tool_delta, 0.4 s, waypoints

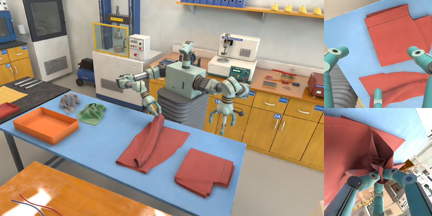R 11 825 1342, 56 68 -47, 66 -71 -24, 4, tips 0 -1 147, 10 10 146, -12 9 144. L 364 672 1015, 0 100 0, -20 0 -98, 118, tips 0 67 147, 58 -34 147, -58 -33 147. Base. Camera 940, 3 50 87, 100 -5 0

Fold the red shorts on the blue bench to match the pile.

R500498498500500501537t500532473i464474464m533480470 L499500500500500500501t500500500i500500500m500500500 B500503502
